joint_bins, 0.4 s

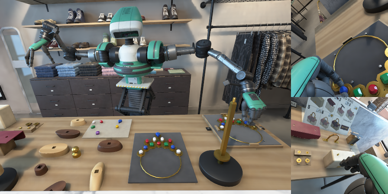R joints 94 83 -52 115 -105 97 -135, 449 -390 312, 0 0 -100, 94 -34 0, 96, tips 15 -12 123, 21 106 124, 4 106 125, -13 107 122, -28 104 102. L joints 55 104 -76 72 127 -32 -26, 358 728 39, 1 -1 -100, -94 -35 -1, 4, tips 16 -34 124, 16 -60 126, 6 -45 65, -10 -42 58, -22 -41 52. Torso joints 247. Base. Camera 1066 451 421, -88 -29 -38, -30 95 -3

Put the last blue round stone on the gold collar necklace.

128 128 128 128 128 128 128 255 128 128 128 128 128 128 128 128 128 128 128 128 128 128 128 128 126 126 127 130 130 126 0 127 133 130 127 123 130 128 128 128 128 128 128 128 128 128 128 128 128 128
